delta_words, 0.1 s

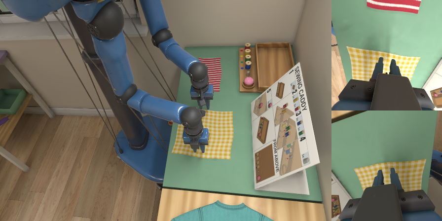R -7 973 528, 8 100 -2, -98 8 19, 22. L 35 974 749, 8 100 -1, 98 -8 -19, 22. Base. Camera 1026, -12 79 60, 99 15 0

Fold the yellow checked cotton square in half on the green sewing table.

R right 1 down 12 near 1 tipleft 2 open 18 L right 1 down 12 tipleft 3 open 18 B500500500
